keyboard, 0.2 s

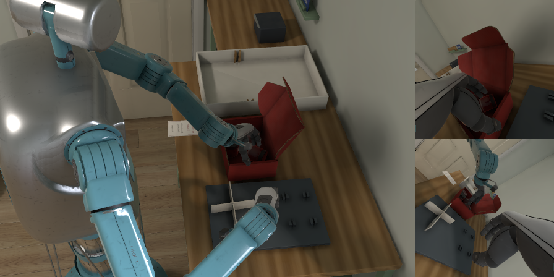R 174 1056 723, 32 93 20, 14 -25 96, 40, tips 15 19 124, 21 74 126, 4 74 125. L 149 1131 1002, 35 94 -7, -38 7 -92, 66, tips 15 -7 125, 21 -87 126, 4 -87 126. Base. Camera 2049, 1 73 68, 100 -1 0

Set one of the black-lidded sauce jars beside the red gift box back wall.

L> d3 r1 w7 q3
